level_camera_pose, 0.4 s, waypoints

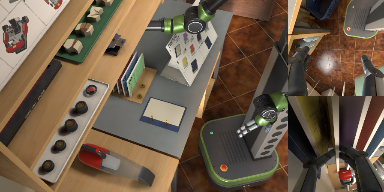R -247 1335 1093, -1 93 -36, 93 -12 -34, 1, tips 0 -8 144, 12 11 147, -12 11 147. L 413 1366 668, -27 96 -6, 94 28 22, 126, tips 0 75 145, 12 -74 147, -12 -74 147. Base. Camera 1485, -6 84 55, 100 8 0
R438834523499593464593488466001t500500500i500500500m500500500 L603842417473596494594528522126t500500500i500500500m500500500 B500500500

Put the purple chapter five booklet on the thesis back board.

R438833523493594466593493464000t500526484i500475487m500477488
